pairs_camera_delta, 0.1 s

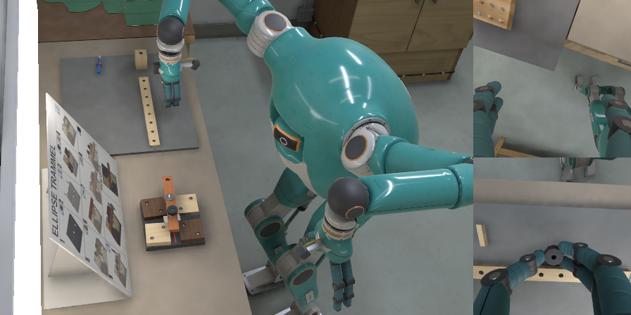R -193 -169 1892, -9 68 73, 29 72 -63, 16, tips 0 -17 145, 12 16 146, -12 16 147. L 171 229 1318, -9 68 73, -46 -68 57, 126, tips 0 75 145, 12 -74 147, -12 -74 147. Base. Camera 1339, 9 -68 -73

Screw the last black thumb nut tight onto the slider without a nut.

R: position x=+4 y=+9 z=-37 rotation rx=+1.5 ry=-10.8 rz=-11.7 grip=-15 thumb thumb_x=+0 thumb_y=+9 thumb_z=-4 index index_x=+0 index_y=-6 index_z=-3 middle middle_x=+0 middle_y=-8 middle_z=-2 | L: position x=+0 y=+0 z=+0 | base forward=+0 left=+0 turn_left=+0.0
